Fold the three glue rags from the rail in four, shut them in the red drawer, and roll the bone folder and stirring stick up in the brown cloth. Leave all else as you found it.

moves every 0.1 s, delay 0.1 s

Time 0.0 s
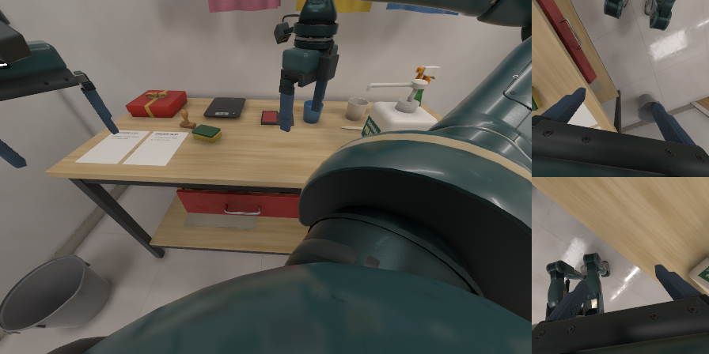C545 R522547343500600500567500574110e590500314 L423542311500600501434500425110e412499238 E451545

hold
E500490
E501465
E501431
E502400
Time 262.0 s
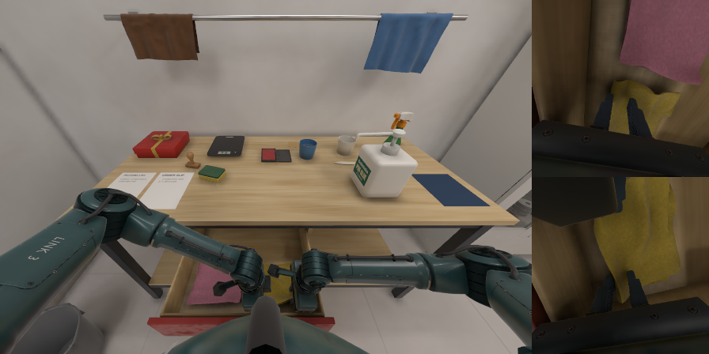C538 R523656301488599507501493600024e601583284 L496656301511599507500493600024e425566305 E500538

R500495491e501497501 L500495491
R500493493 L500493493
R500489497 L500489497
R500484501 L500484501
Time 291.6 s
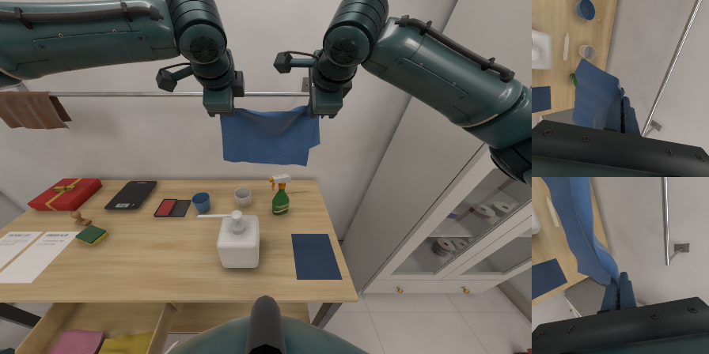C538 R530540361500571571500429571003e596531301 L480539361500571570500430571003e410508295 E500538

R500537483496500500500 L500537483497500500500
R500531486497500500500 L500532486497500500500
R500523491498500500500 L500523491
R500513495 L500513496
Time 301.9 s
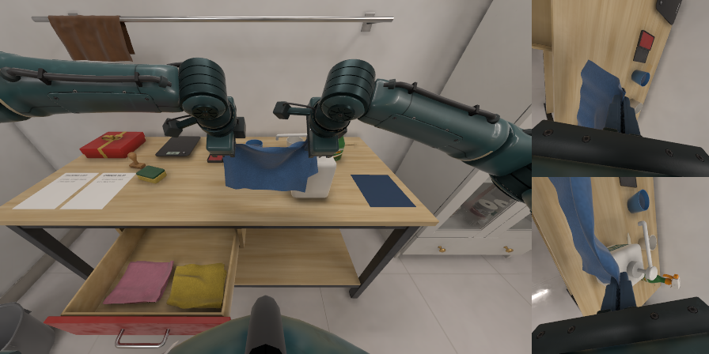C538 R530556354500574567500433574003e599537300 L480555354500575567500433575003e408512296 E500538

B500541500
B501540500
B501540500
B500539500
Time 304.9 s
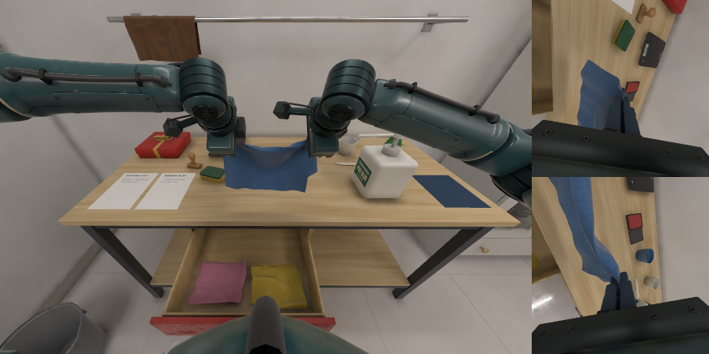C538 R531556355500574567500433574003e600537300 L480555355500575567500433575003e409512296 E500538

R514503524 L513503524
R517505530 L516505529
R517507531 L516507531
R516509531 L515508531
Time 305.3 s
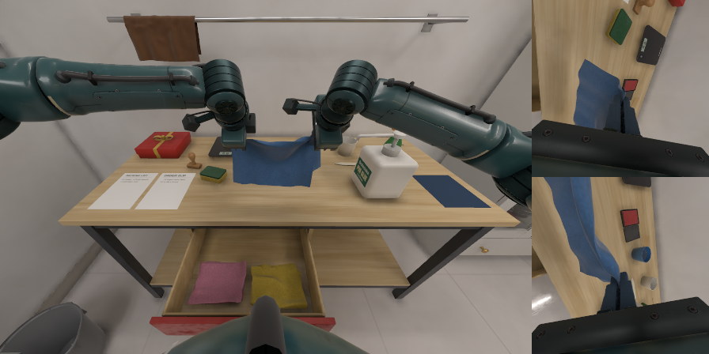C538 R537557366500575567500433575003e601539298 L486557366500575566500434575003e417514301 E500538

R514509529 L513509529
R512510528 L511511528e520507509
R510511526 L509512527
R509513526 L508513526501500500500
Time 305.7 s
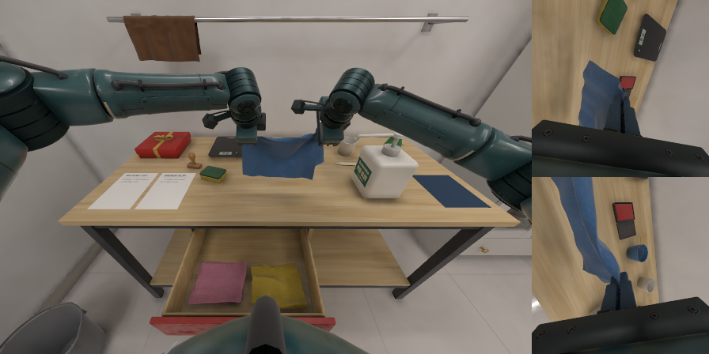C538 R542562378500574567500433574003e600541299 L491562378500575566500434575003e426518306 E500538

R508516526 L507515526
R507519526 L506518525
R505520522 L504520521
R504519515 L503520515
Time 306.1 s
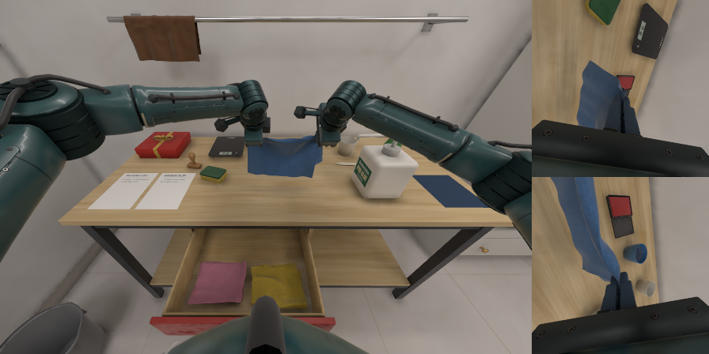C538 R546569388500574567500433574003e598545301 L494569388500575567500433575003e432524309 E500538

R502518506 L502518506
R501516498 L500516499
R500515492 L500515492
R500514489e508503495 L500514490e495500499
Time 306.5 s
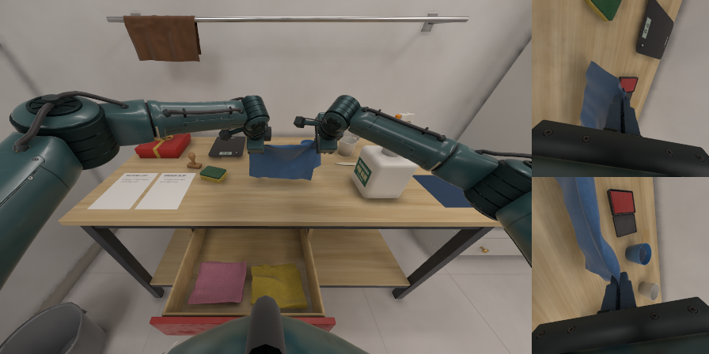C538 R546576389500574567500433574003e598548300 L494576389500574567500433574003e433527310 E500538

R500513488 L500513488
R500512488 L500512488
R500511487 L500511487
R500511486 L500511486
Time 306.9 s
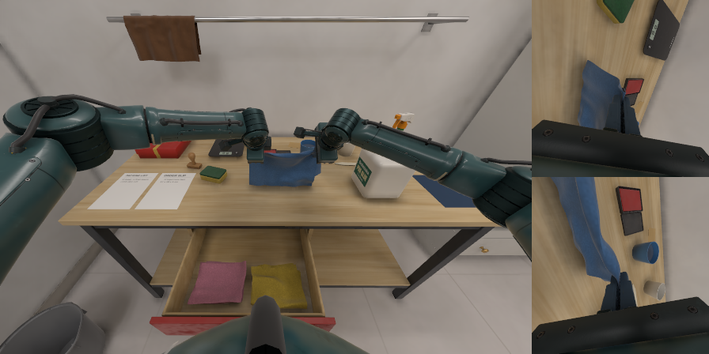C538 R546581384500574567500433574003e602550298 L495581384500574567500433574003e431528309 E500538

R500510486 L499510486
R500511486 L500511486
R500511486 L500511486
R500511486 L501511486
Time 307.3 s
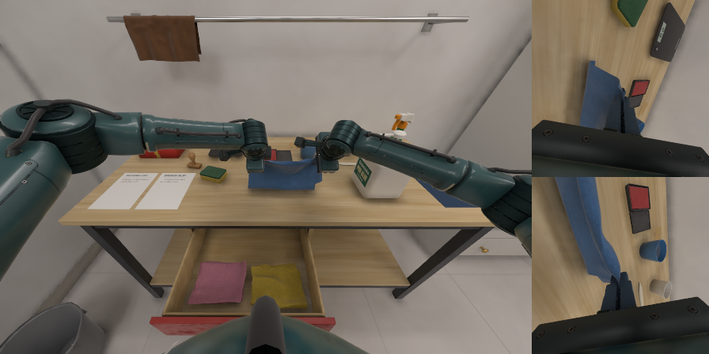C538 R546586378500574567500433574003e605552295 L494586378500574567500433574003e428529309 E500538

R500511487 L500511487
R501511487 L500512487
R500511487 L500512487
R500512487 L500512487
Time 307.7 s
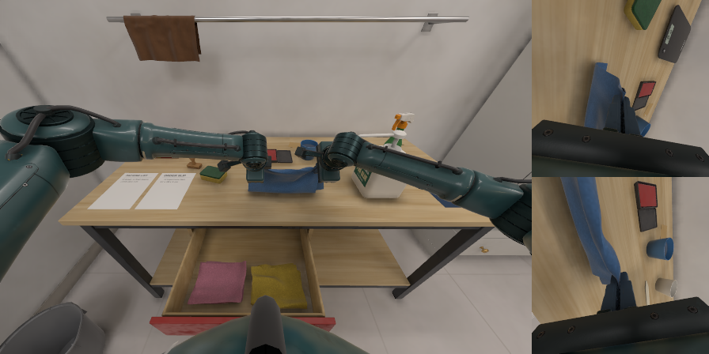C538 R546590372500574567500433574003e607554293 L494590372500574567500433574003e427531309 E500538

R500512487 L500512487
R500512487 L500512487
R500512488 L500512488
R500512488 L500512488e499502500
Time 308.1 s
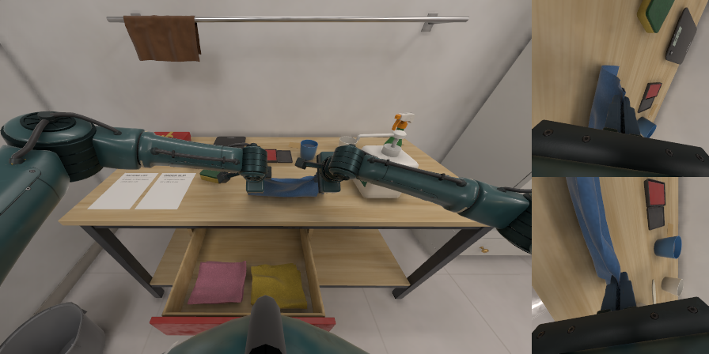C538 R546595367501574567500433574003e609557291 L494595367500574567500433574003e426533309 E500538

R500513488 L500513487
R500514487 L500513488
R500514487 L500514488
R500514488499500501500 L500514488
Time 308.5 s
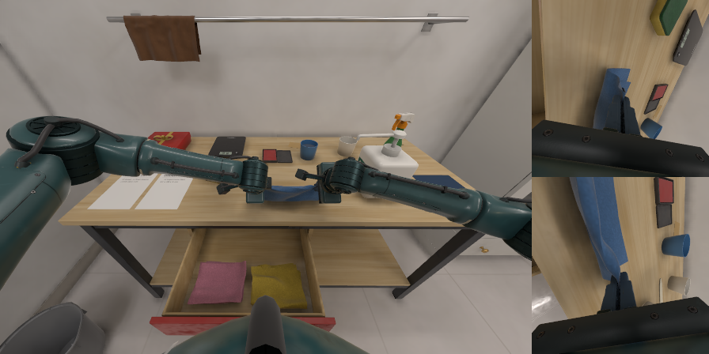C538 R546601362501574567500433574003e611559288 L494601362500574567500433574003e426535309 E500538

R500513488 L500513487
R500512488 L500512488
R500511488 L500511488
R501509489 L500509489
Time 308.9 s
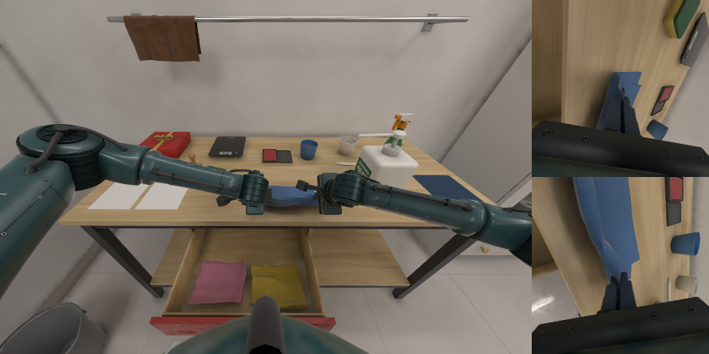C538 R546606357500575567500433575003e612562286 L494606357500574567500433574003e426538309 E500538

R501508489 L500508489
R500507489 L500508489
R500507489 L500508489
R500507489e503500497 L500507490
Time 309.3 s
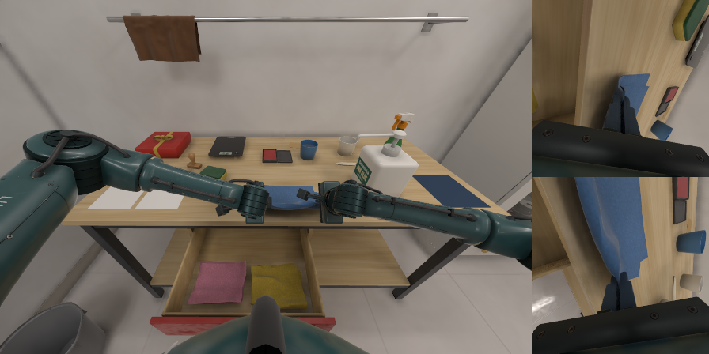C538 R546609352500575567500433575003e614563284 L494609352500574567500433574003e425540309 E500538

R500506490 L500506490e502501501
R500505490e503501496 L501505489e502500501
R500505490 L501504490e502502501
R500505491 L500505491e501502500
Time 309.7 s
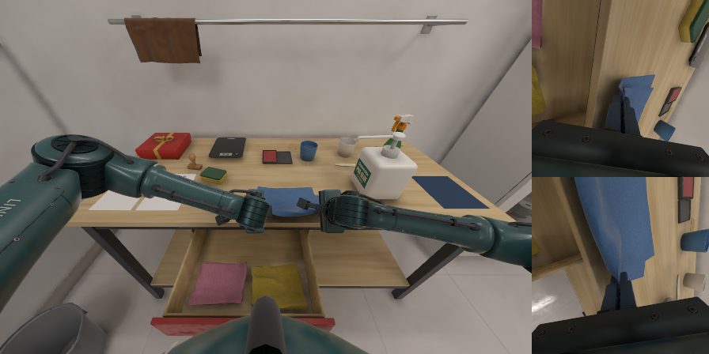C538 R546613348500575566500434575003e615564282 L494613348500574567500433574003e426541310 E500538

R500502493 L500502493
R500503494 L500503494
hold
hold
